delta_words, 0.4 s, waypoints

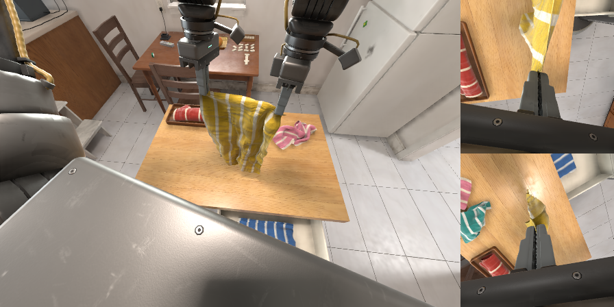R 125 265 303, -6 99 -13, -36 -14 -92, 2. L -75 265 381, -6 99 -13, -36 -14 -92, 2. Base. Camera 1520, 0 84 54, 100 0 0

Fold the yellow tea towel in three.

R left 5 up 1 tipaway 0 close 2 L left 6 away 1 tipaway 0 close 2 B500500609
